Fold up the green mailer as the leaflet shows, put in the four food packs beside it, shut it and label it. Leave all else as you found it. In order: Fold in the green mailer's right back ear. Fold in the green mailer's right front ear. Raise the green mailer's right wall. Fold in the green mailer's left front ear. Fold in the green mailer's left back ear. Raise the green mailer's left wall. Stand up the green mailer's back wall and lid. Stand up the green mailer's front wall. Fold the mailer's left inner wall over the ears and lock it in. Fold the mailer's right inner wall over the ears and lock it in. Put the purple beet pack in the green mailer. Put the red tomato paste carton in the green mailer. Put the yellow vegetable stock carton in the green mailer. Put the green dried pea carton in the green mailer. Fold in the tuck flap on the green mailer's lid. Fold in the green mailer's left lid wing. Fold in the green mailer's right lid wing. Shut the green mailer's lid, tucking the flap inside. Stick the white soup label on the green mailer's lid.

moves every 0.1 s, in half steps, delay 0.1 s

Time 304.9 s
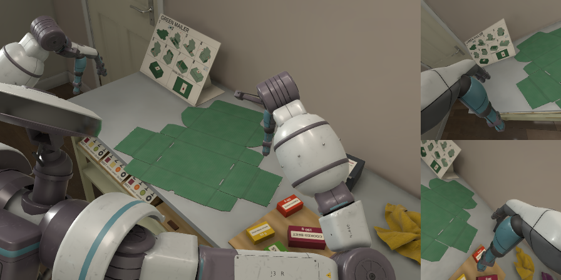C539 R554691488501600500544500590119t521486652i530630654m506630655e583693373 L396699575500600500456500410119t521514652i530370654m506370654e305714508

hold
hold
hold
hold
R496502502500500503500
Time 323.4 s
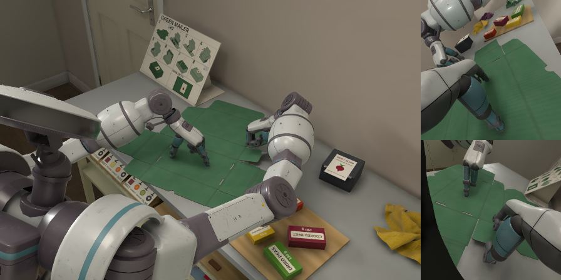C539 R551759551494598483416504553008t523523637i530552580m508550580e547714445 L488763542502600501404501529083t521514651i521376654m509446593e367746511

R462476526 Lt502489502
R484502513500498503500 Lt502490502
R518530497503500505500 Lt502491502
R537554486516500515500
R537562486528500525500
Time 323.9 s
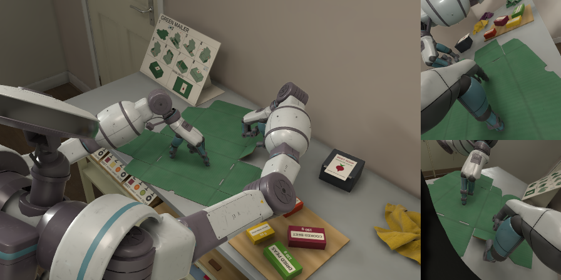C539 R548753553494599485415503553003t524527634i530552580m508550580e547713446 L487763542501600501404501528083t521514651i522375654m509446593e368746512

R515556497529502528500
R488538511524502524500e500544472
R466506524516500515500 L496554502
R448476533
R431456542
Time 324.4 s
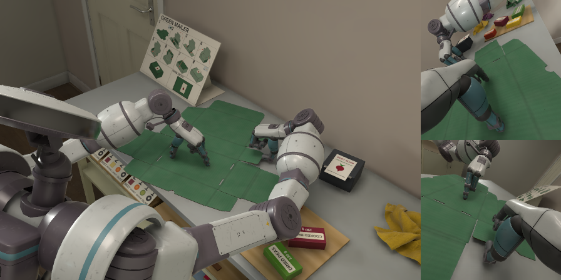C539 R552761551475597506418476552007t523523636i530552580m508550580e550724436 L488763542502600501404502529084t521515651i522377654m509446593e367746511

R416460551
R403488558497498500500 L498554503
R403522558495500496500
R424524550493502489500 L495556506
R435534540491500485500e471492533
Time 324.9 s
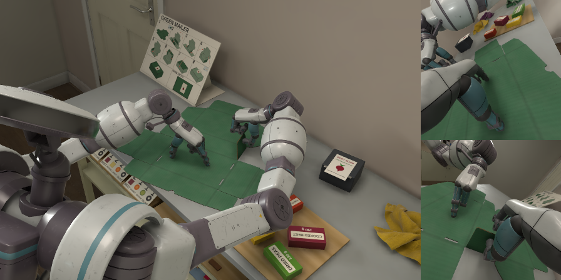C539 R532752562477597504417478551002t524528633i530552580m508550580e545723443 L487763543501600501404501528083t522513651i523374654m509446593e367746512

R444548535490500484500e472494532 L493554502
R458558530490500484500
R473560522490500487500
R483550515493500489500
R495534509496500492500
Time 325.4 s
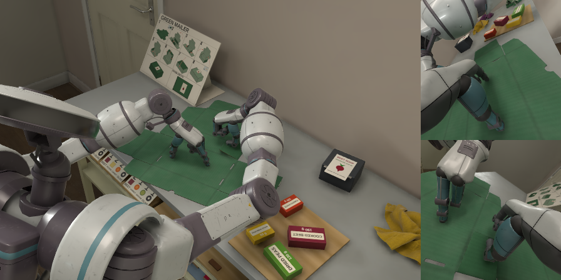C539 R519763568491599495415495553002t524529633i530552580m508550580e537722451 L487763543501600501404501528083t521513651i522375654m509446593e368746512

R497526508
hold
hold
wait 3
R498520506500500503500
R505504504502500507500
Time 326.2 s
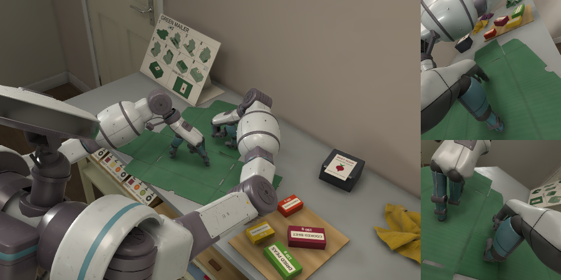C539 R519764568495600493415500553002t525529632i530552580m508550580e536721452 L487763542501600501404501528083t521514651i521375654m509446593e367746511

R513482500506500512500
R526462493510500516500
R540452486511500519500
R545462482508502516500
R544476484507500513500
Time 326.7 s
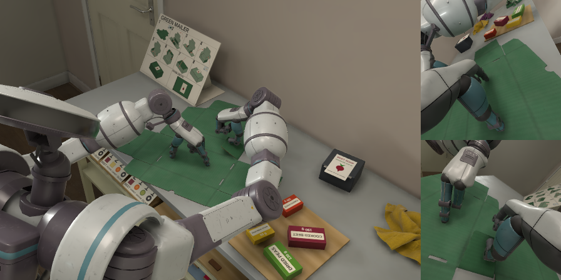C539 R523756566485599500416488552001t524529633i530552580m508550580e540722448 L487763543501600501404501528083t521514651i522375654m509446593e367746512

R541490487506500512500
R536496490504500511500
R533502491504500508500e515498484
R532506489502500507500
R532510489502500504500
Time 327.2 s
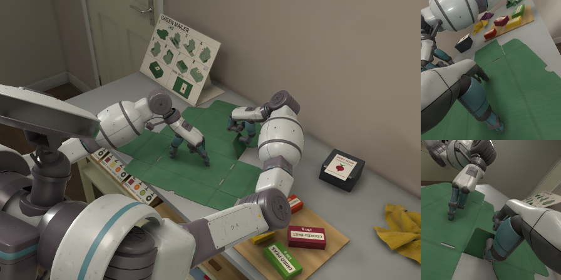C539 R532751561475597506418476551001t524529633i530552580m508550580e545723443 L487763543501600500404501528083t521514651i522375654m509446593e367746512

R529512490
R512510472498500499500 Li502515504
R492506450497500498500
R479504427495500496500
R473502412494500495500 Li502515503
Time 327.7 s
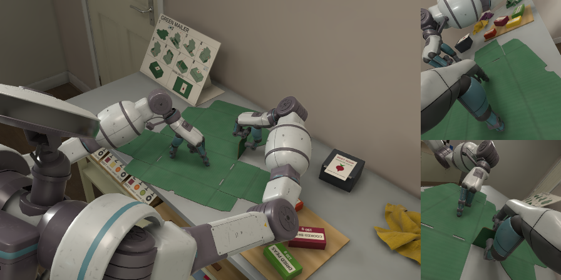C539 R535751553475597506418476551001t524529633i530552580m508550580e550727434 L487763543501600500404501529083t521514651i522376655m509446593e368746512

R472506406492500494500e540528409 Li502514503
R475510403489498494500e537518412 Li502513503
R479514404487498494500e532512415
R481516405487498494500
R484518405485498493500
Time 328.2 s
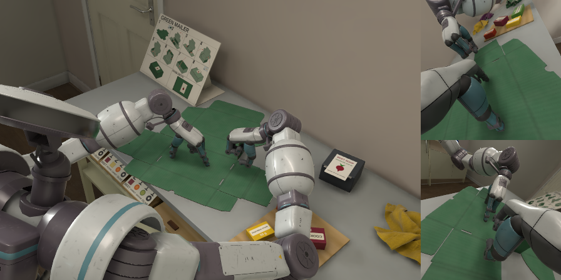C539 R529752526483598500416485553001t524529633i530552580m508550580e560734410 L487763542501600501404501529083t521514651i522376655m509446593e368746512

R484518405485500493500
R482518404485500493500 Li502512502
R484520405485498493500
R486530415487498494500
R488542432488500496500e513494439 Li502513503
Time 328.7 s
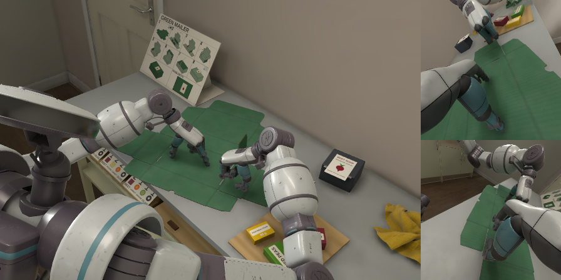C539 R524755499491599489415498553001t524529633i530552580m508550580e566734389 L487763542501600501404501529083t521514651i521375654m509446593e368746511

R493534461491500498500 Li502515503
R500516490
hold
hold
R503506505
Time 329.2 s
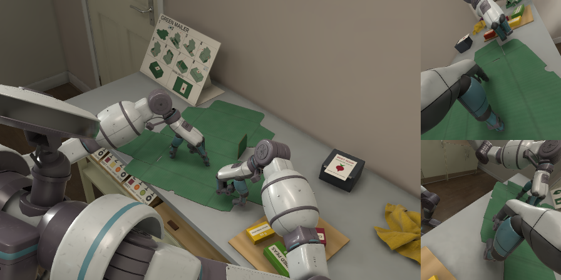C539 R522761488494599484415503553001t524529633i530552580m508550580e568733380 L487763542501600500404501529083t521514651i521376654m509446593e367746512

hold
hold
R503504505
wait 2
Li503515503
Lt501492501
R502512504
R502534504498500499500
R503548502
R502534504 Lt501492502
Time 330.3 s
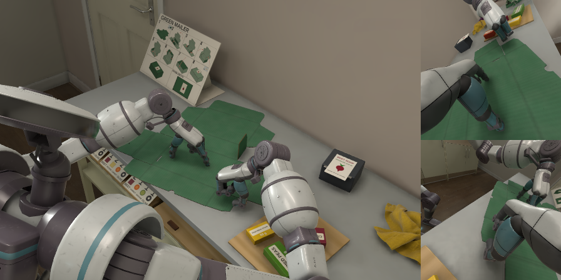C539 R522763488494598484415504553001t524529633i530552580m508550580e568734380 L487763543501600501404501529083t521514651i522375654m509446593e368746512

R503514505
hold
Lt501491502
Lt501490502
Lt501491502
R502504507
hold
R502504507
hold
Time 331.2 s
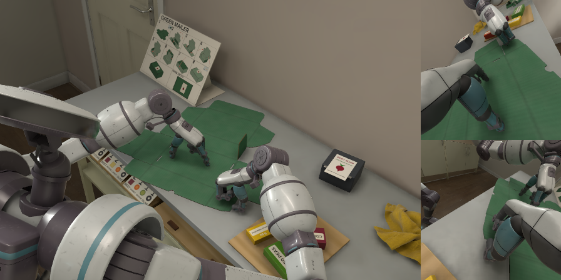C539 R522767488494598483415504553001t524529633i530552580m508550580e567735379 L487763542501600500404501529083t521514651i522375654m509446593e368746512

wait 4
R503502505
R503502505499498502500 Li502515503
R503506505
R503512505
R503514505
R503514505
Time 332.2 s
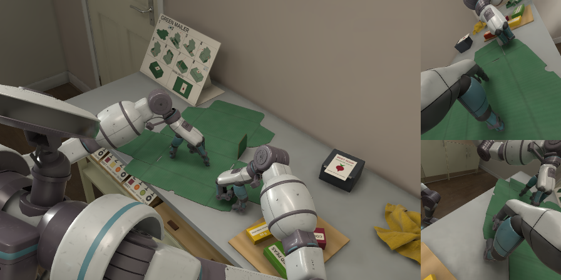C539 R523767488494598483415504552001t524529633i530552580m508550580e567735379 L487763542501600501404501529083t521514651i522375654m509446593e368746512

R501514506
R503504505
R503504505
hold
hold
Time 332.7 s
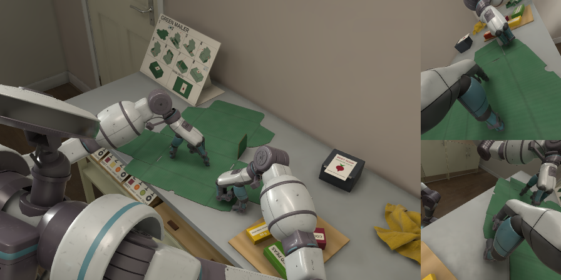C539 R523768488494598483415504552002t524529633i530552580m508550580e567735379 L487763542501600501404501529083t521514651i522375654m509446593e367746512

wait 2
R497506508
R491506511
R490506513
R489506514 Lt501492501
R487508513
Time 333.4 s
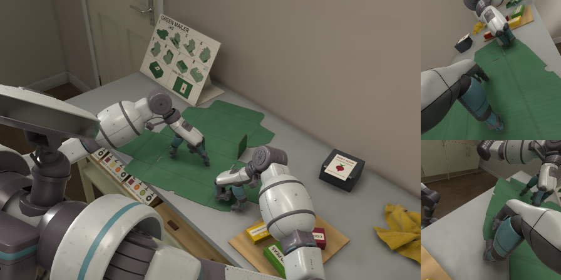C539 R521767488494598483415504552003t524527634i530552580m508550580e567736380 L487763542501600501404501529083t521514651i522375654m509446593e367746512

R488510511
R488510511
hold
hold
hold
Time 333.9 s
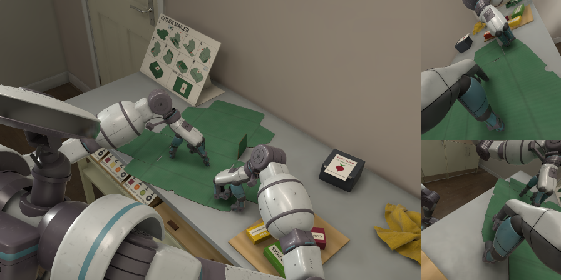C539 R521767489495598483415504553006t524524636i530552580m508550580e566736381 L487763542501600501404501529083t521514651i521375654m509446593e367746512

hold
R490500510500500503500
R488490511
R487478513500500500500
R483468515500500500500
R476464517
R471464520
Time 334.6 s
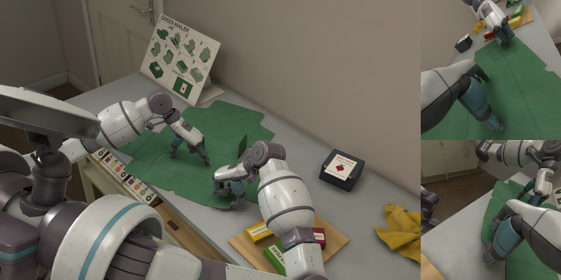C539 R520762489495599484415504553008t524523637i530552580m508550580e567735382 L487763542501600501404501529083t521514651i521375654m509446593e367746512

R463468524
R464478523
R490504510500498503500
R522530495503500505500 Li503516504
R538552484516500518500
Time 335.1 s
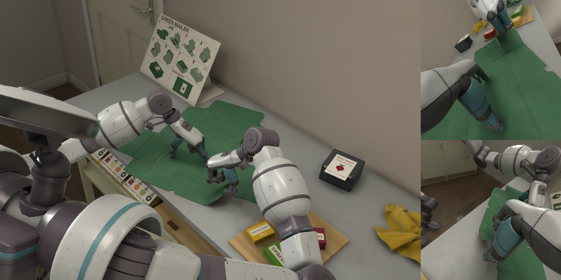C539 R515752492495599484415504553004t524526634i530552580m508550580e567733388 L487763542501600501404501529083t521513651i521375654m509446593e368746512

R537558486529500528500
R515552497529502528500
R488536511524502522500
R468504523514500514500
R451474533
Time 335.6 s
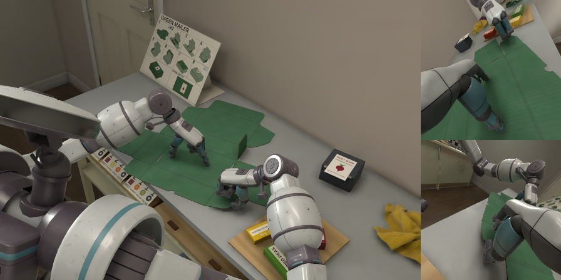C539 R520762489477597504417478552006t524525635i530552580m508550580e565740369 L487763542501600501404501529083t521514651i522375654m509446593e367746512

R433458539
R417462546e493506553
R404486554 Lt502492501
R401518557
R426520548 Li503514503
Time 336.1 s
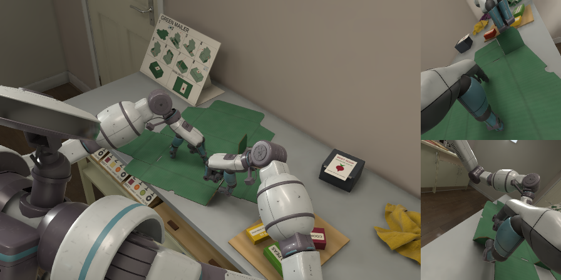C539 R506751496476597505417476551003t524527633i530552580m508550580e564740380 L487763542501600501404501528081t520512651i521376654m509446593e368746511

R438526540 Lt502495501
R447542532
R458550528 L495552503
R473554522
R485548516
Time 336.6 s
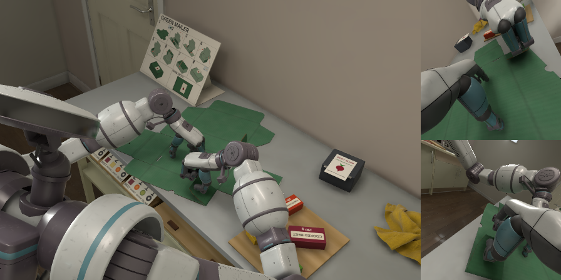C539 R489759505474596506418475551002t524529633i530552580m508550580e556748390 L487763543501600501404500529081t521512651i522376654m509446593e368745512

R493532509 Lt503494501
hold
L498554503
hold
hold
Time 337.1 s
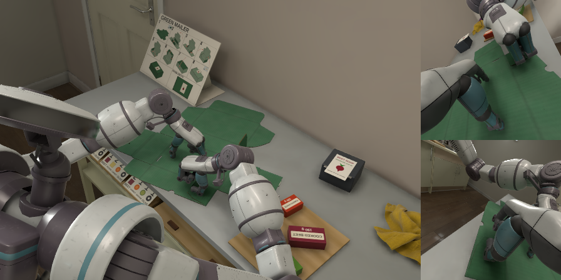C539 R487763506475597506417476551001t524529631i530552580m508550580e555749391 L488763542501600501404501529081t521512651i522376654m509446593e368745512

hold
Lt504494501
R498516506
R504498501
R514478498
R529460492
R540456486
R544466484 Li501515503
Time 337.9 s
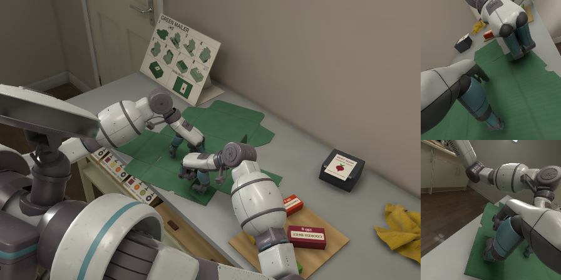C539 R489758505474596506418475551001t524529633i530552580m508550580e557747390 L488763543501600501404501529081t522512651i522376654m509446593e368745512

R542480485
R537492489
R533498491
R529502492 L496554502
R530504491
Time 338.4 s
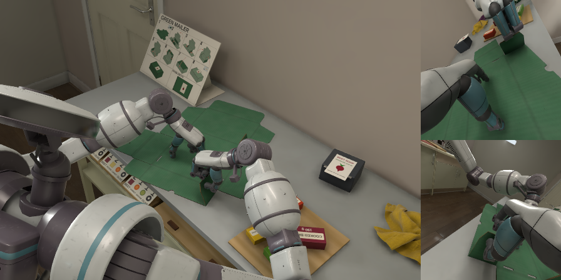C539 R499751500474596507418474551001t524529633i530552580m508550580e561743384 L488763543501600501404501529081t522512651i522376654m509446593e368745512

R530510491
R526512487
R504508473501502496500
R478502457504504488500e514484450
R453502460506502487500e511488460
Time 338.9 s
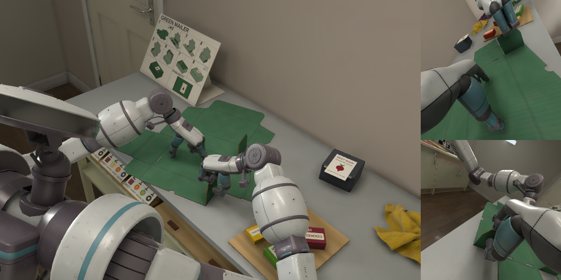C539 R505752494475597507418475551001t524529633i530552580m508550580e563741377 L488763543501600501404501529081t522513651i522376654m509446593e368745512

R444506474505502491500
R458524502
R480534525500500500500
R500520536
R513496536
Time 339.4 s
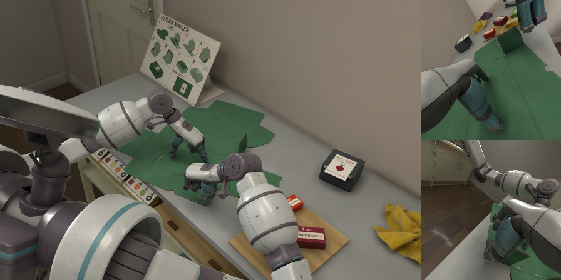C539 R494755489483598511417479552001t524529633i530552580m508550580e563742373 L488763542501600501404501529081t522512651i521376654m509446593e368745512

R517478534
R518470535
R520468542
R524470547
R527474552
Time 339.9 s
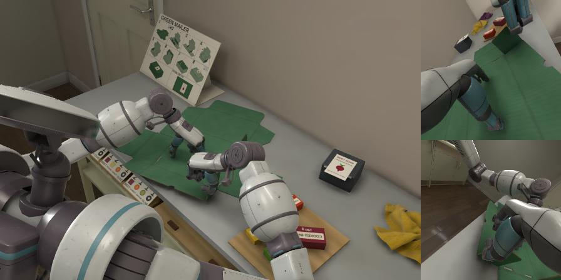C539 R497749497482598512417479552002t527529633i530552580m508550580e563741382 L488763542501600501404501529081t522512651i521376654m509446593e368745512

R527480552
R520492539
hold
hold
Li503515503
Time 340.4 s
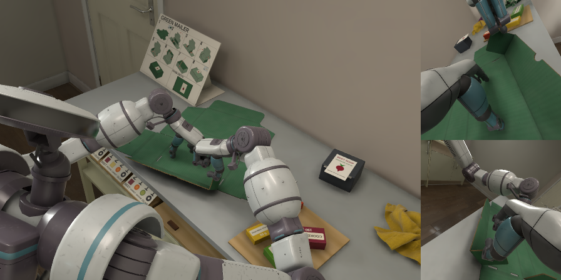C539 R501743506483598511417479552001t527529633i530552580m508550580e563739390 L488763542501600501404501529081t522512651i521376654m509446593e368745512

hold
R513506526
R527502550
R535506569
R540516575
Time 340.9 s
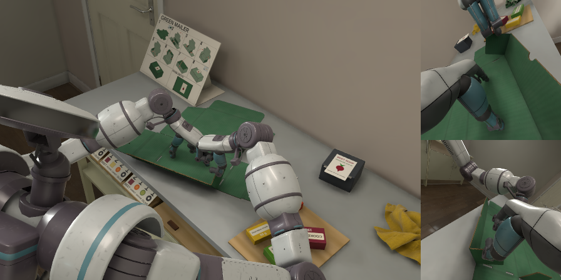C539 R504742511483598511417479552001t527530633i530552580m508550580e562738394 L488763543501600501404501529081t522512651i522376654m509446593e368745512

R536526570
R531530561
R515518530
R496500492
R482490462
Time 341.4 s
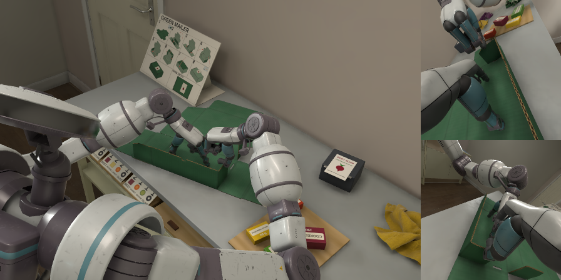C539 R510745523483598511417479552001t525530633i530552580m508550580e559738405 L488763543501600501404501529081t522513651i522376654m509446593e368745512

R473488448 Li501515503
R471494441
R472498439e516498444
R493498438497506500500
R520496437494514501500
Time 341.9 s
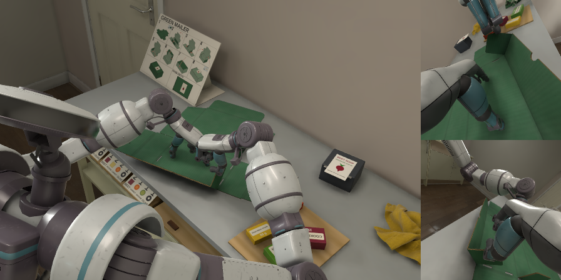C539 R503741507483598512417480552001t524529633i530552580m508550580e563738393 L488763543501600501404501529081t522513651i522376654m509446593e368745512

R546502449490526500500
R564512471487538500500
R570518486486544502500
R569520491486546502500
R566522491487546500500
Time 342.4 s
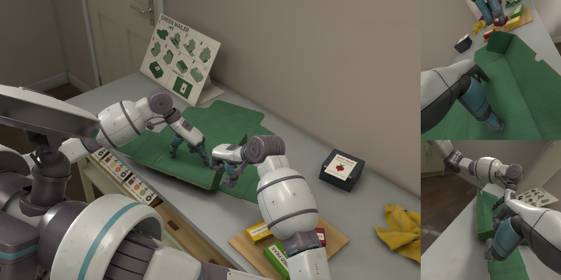C539 R517742496487599507438486577001t524529633i530552580m508550580e569732374 L488763543501600501404501529081t522513651i521376654m509446593e368745512

R565524493489546501500
R562528496490546503500
R559530496490546503500
R558530498490546503500
R558530498492546504500
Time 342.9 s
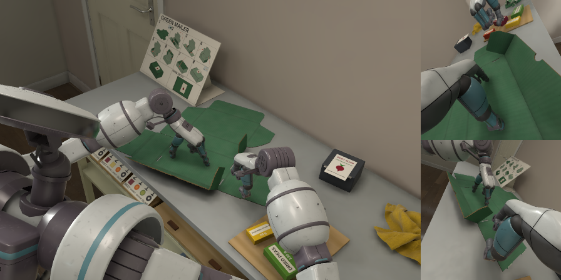C539 R533748493486599503476494597001t524529633i530552580m508550580e572728361 L488763543501600501404501529081t522513651i521376654m509446593e368745512

R558532498492546504500
R558532498492546504500
R554540500492544504500
R553552501492542504500
R541560507493530502500
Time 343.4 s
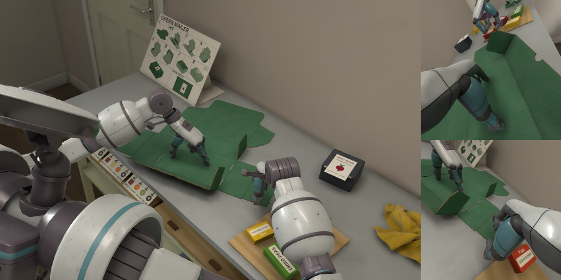C539 R547756491483598502518501598001t524529633i530552580m508550580e571727354 L488763543501600501404501529081t522512651i521376654m509446593e368745512

R525560510496516499500
R510544510
hold
R501508506
hold
